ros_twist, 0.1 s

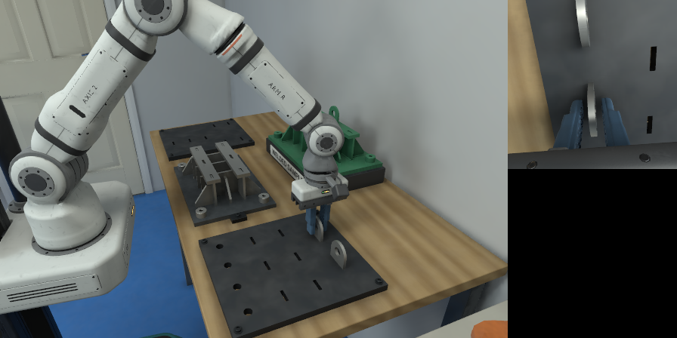R 596 -113 27, 0 0 -100, -99 -14 0, 20. Base. Camera 337 -709 527, 17 86 -48, 98 -22 -3

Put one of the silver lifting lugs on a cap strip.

twist: {linear: {x: 0.000, y: 0.000, z: 0.000}, angular: {x: 0.00, y: 0.00, z: 0.00}}
gripper: {position: 0.000}
cmd_vel: {linear: {x: 0.000, y: 0.000}, angular: {z: 0.00}}
